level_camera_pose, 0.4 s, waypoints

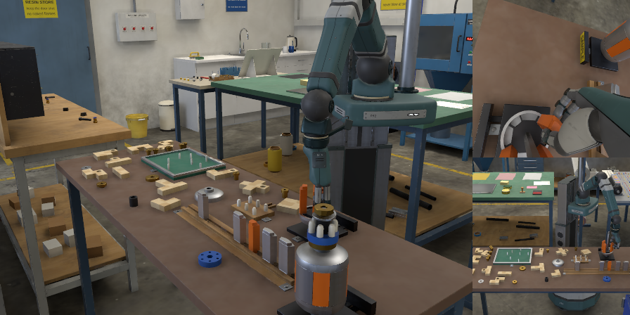R 208 431 1097, 2 80 60, -3 60 -80, 12, tips 17 51 120, 24 77 99, 4 78 104. Base. Camera 569, -1 29 96, 100 2 0
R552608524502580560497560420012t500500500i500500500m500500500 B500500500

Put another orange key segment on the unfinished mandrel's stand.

R552608524502580560497560420000t501511494i500498500m500498500
